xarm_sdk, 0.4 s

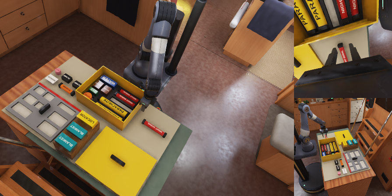R 320 169 141, 0 -1 -100, -100 0 0, 39. Base. Camera 985 354 1191, -56 -16 -81, -52 83 19
arm.set_servo_cartesian([320.0, 169.2, 141.0, -179.9, -0.4, -89.8])
arm.set_gripper_position(304)
base.move(0.0, 0.0, 0.0)

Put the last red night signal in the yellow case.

arm.set_servo_cartesian([339.3, 256.1, 99.8, -180.0, 0.1, -89.8])
base.move(0.0, 0.1, 0.0)
